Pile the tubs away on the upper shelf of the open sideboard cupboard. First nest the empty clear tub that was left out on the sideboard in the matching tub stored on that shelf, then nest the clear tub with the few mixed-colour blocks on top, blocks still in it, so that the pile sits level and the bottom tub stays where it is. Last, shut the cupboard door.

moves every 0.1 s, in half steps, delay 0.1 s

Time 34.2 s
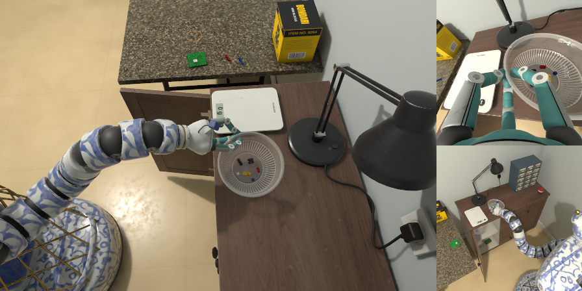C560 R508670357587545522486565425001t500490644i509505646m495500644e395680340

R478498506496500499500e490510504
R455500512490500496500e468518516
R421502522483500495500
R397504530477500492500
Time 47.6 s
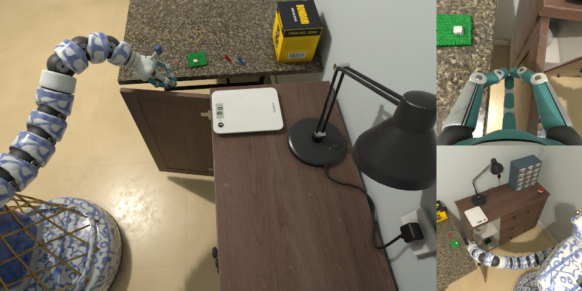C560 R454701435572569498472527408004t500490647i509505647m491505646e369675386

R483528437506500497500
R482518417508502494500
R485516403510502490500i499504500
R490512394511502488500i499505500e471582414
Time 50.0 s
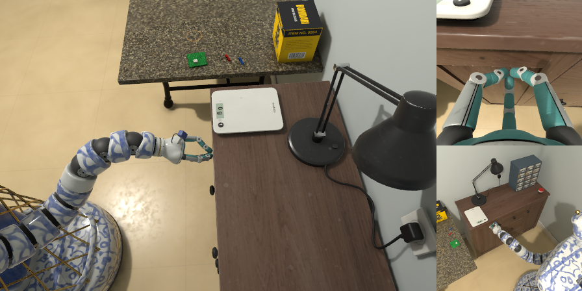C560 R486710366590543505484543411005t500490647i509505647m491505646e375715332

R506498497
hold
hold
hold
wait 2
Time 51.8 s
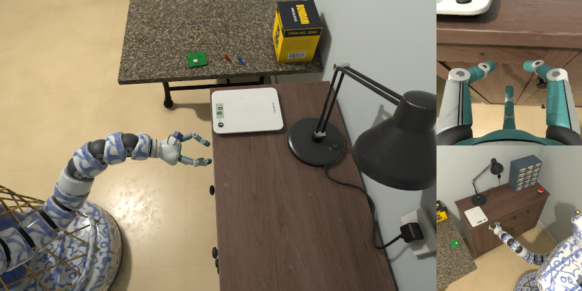C560 R482709365591542505485543411068t500459648i537521648m463521647e372717330

R422490498t500475499m477513499
R422492498t500489499
R432494499t500494499i504502499m496502499e456510488
R446494499t500495499m499501500
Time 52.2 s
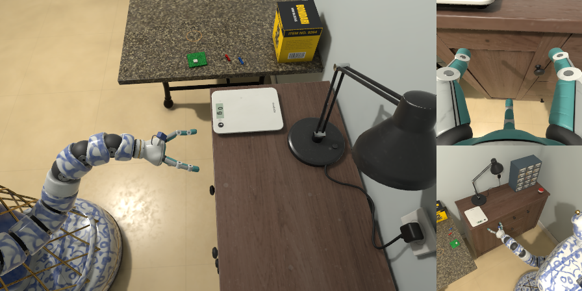C560 R471708365591542505485544411142t500422647i569540647m431540647e363719329

R466496498500500500500t500497500
Rt500501500
R493498502
Rt500501500
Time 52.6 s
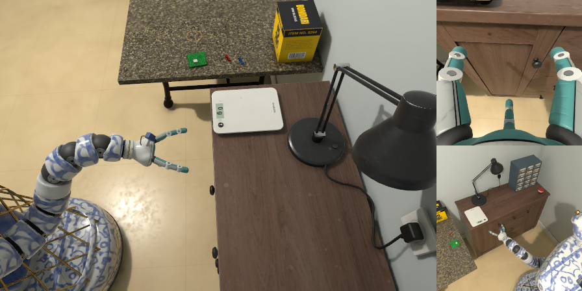C560 R463708364591542506485544411142t500417647i571541647m429541647e359720327

hold
hold
hold
hold
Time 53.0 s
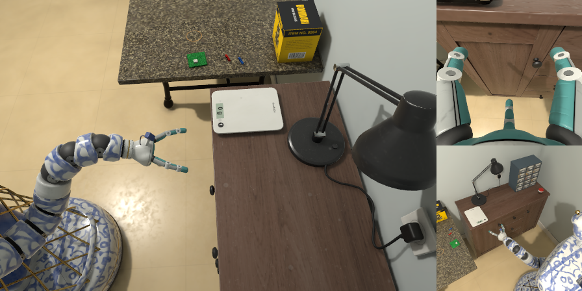C560 R463708364591542506485544411142t500418647i571541647m429541647e359720328

hold
hold
hold
hold
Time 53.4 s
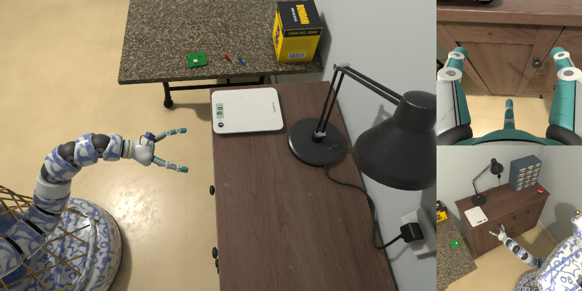C560 R463708364591542506485544411142t500418647i571541647m429541647e359720328

hold
hold
hold
hold
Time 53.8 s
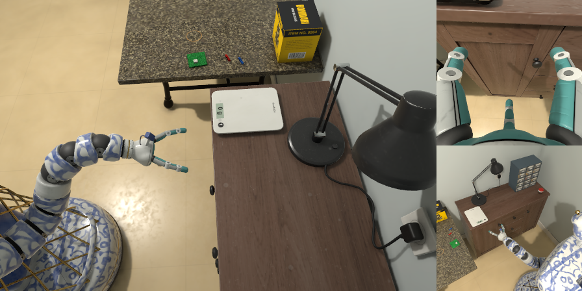C560 R463708364591542506485544411142t500418647i571541647m429541647e359720328

done
